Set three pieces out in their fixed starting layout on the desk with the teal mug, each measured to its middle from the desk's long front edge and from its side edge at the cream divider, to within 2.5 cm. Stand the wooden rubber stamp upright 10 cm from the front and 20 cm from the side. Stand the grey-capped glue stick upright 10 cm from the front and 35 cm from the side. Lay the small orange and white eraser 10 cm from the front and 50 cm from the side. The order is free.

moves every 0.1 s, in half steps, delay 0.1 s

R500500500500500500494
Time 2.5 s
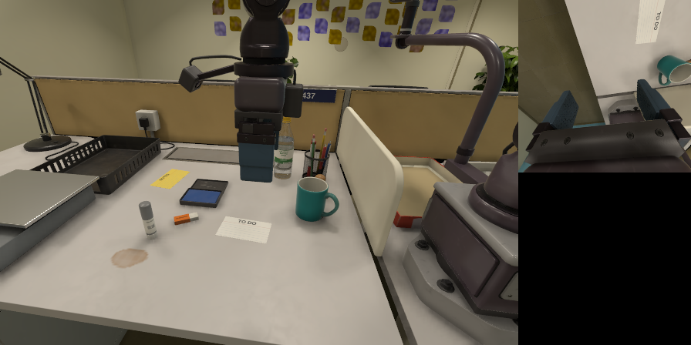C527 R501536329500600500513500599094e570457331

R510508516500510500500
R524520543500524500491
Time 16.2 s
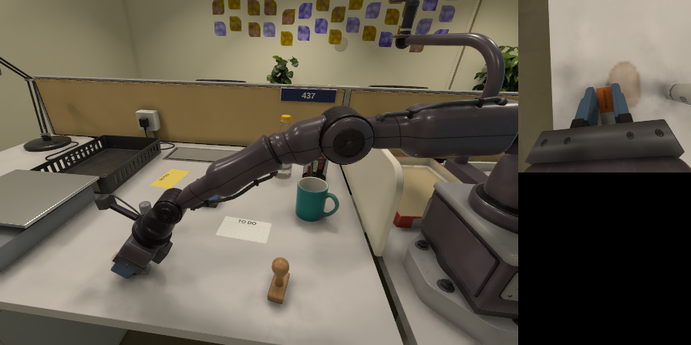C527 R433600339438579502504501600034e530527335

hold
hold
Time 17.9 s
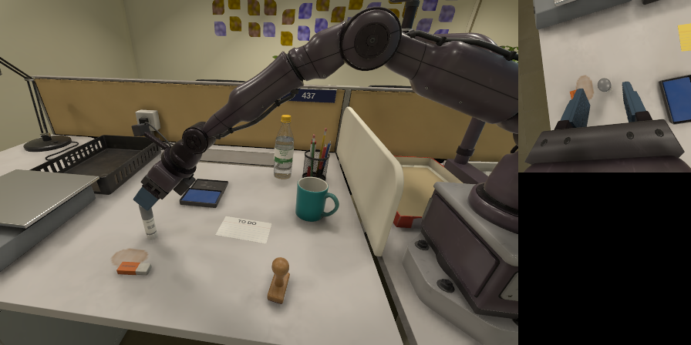C527 R442573363434575512519500598054e536498345

R487522500
R475544501
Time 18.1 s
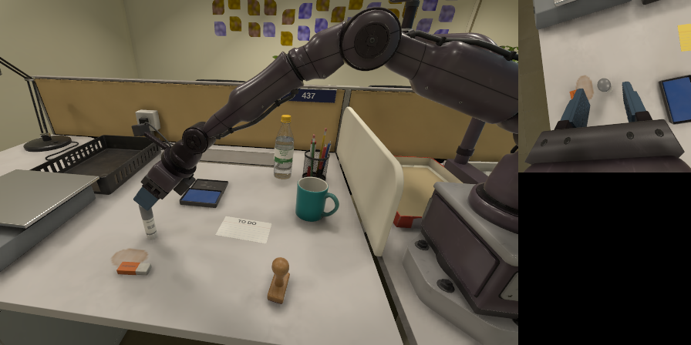C527 R441574363434574512519500598054e536498345

R470552503
R472550504
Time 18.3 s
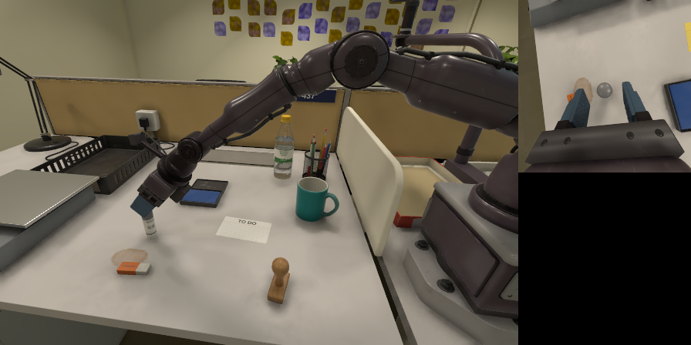C527 R438579364435575512519500598054e534503345

R476542503
R482532503
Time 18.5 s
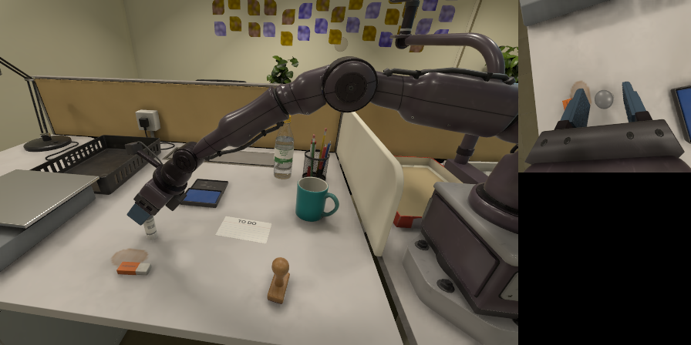C527 R435585364435575512519500598054e532511345

R491518501
R498506501
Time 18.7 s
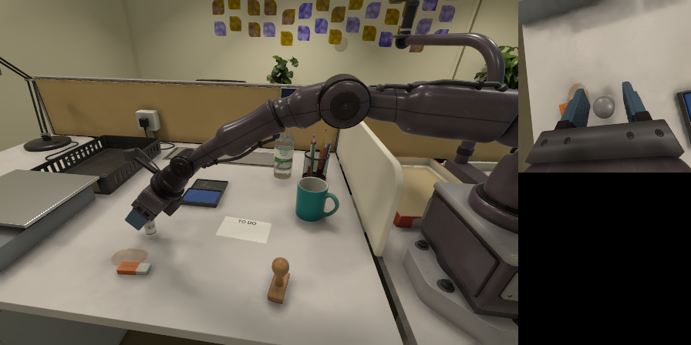C527 R433588364435575512519500598054e531518345

hold
R500498500500500500465
R500500500
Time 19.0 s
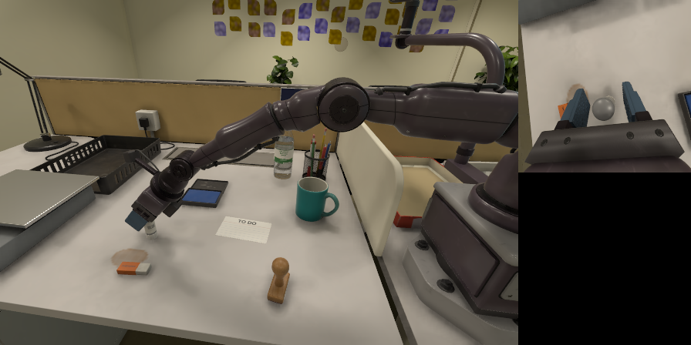C527 R433588365435575512519500598054e531519345

hold
hold
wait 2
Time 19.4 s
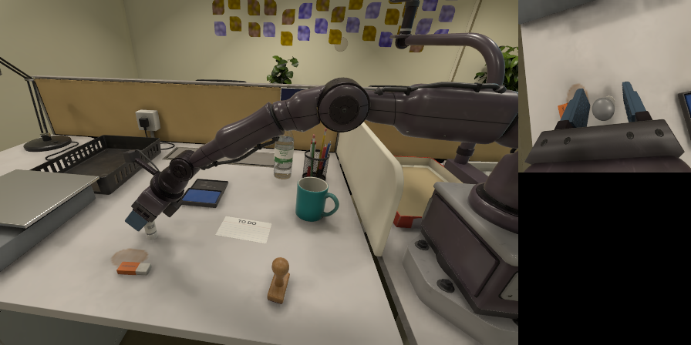C527 R433588365435575512519500598054e531519345

hold
hold
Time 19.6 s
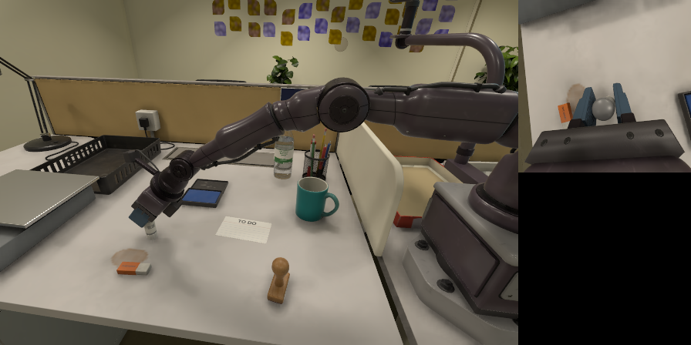C527 R433588365435575512519500598024e531519345

hold
R500500500500500500491
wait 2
R506474494500502500500
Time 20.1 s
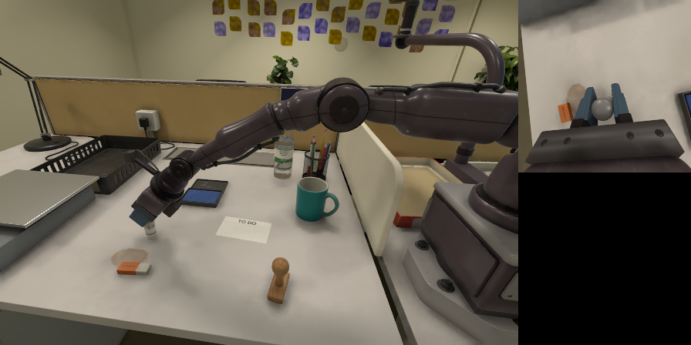C527 R433588365435575512519500598024e531519345

R517454484
R542458467500506500500
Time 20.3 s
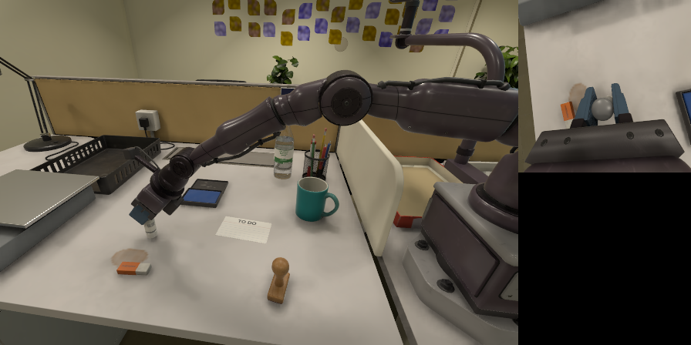C527 R434584364434574513520500598024e531516345

R566476449500510500500
R583484435500512500500
